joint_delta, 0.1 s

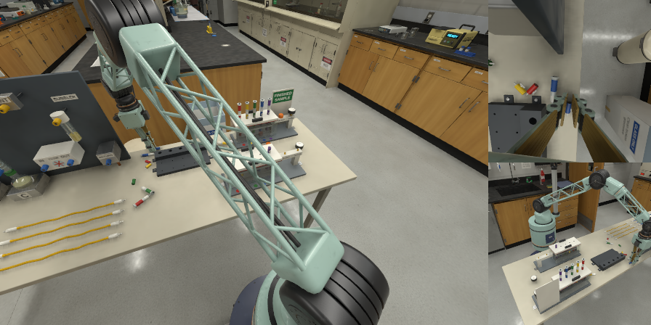R joints -15 57 69 -4 56 123, 968 225 25, -2 -6 -100, 96 -28 0, 12. Torso joints 11. Base. Camera 50 170 682, 61 -35 -71, -50 -87 0

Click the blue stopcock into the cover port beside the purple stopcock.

R500484502500514493488 B500500500
